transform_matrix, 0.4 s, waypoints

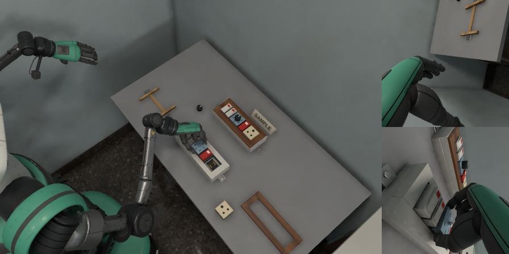R 541 -289 52, -17 -62 -77, 96 -28 2, 25, tips 13 18 124, 15 72 125, 6 45 62, -10 43 56, -22 42 51. L 516 265 182, 34 24 -91, -59 81 -1, 96, tips 15 12 123, 21 -106 124, 4 -106 125, -13 -107 122, -28 -104 102. Base. Camera 144 -610 1169, 35 31 -88, 60 -80 -5
right matrix: 0.223 0.961 -0.166 0.541 0.736 -0.277 -0.617 -0.289 -0.639 0.016 -0.769 0.052; gripper: 0.025; thumb: 0.013 0.018 0.124; index: 0.015 0.072 0.125; middle: 0.006 0.045 0.062; ring: -0.010 0.043 0.056; little: -0.022 0.042 0.051
left matrix: -0.730 -0.591 0.342 0.516 -0.538 0.806 0.245 0.265 -0.421 -0.005 -0.907 0.182; gripper: 0.096; thumb: 0.015 0.012 0.123; index: 0.021 -0.106 0.124; middle: 0.004 -0.106 0.125; ring: -0.013 -0.107 0.122; little: -0.028 -0.104 0.102
base: 0.000 0.000 0.000

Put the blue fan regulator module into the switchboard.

right matrix: 0.216 0.962 -0.168 0.540 0.742 -0.274 -0.611 -0.290 -0.634 0.007 -0.773 0.060; gripper: 0.028; thumb: 0.013 0.016 0.124; index: 0.014 0.075 0.125; ring: -0.010 0.042 0.056
left matrix: -0.731 -0.591 0.341 0.517 -0.538 0.806 0.246 0.264 -0.420 -0.004 -0.907 0.182
base: 0.000 0.001 0.000
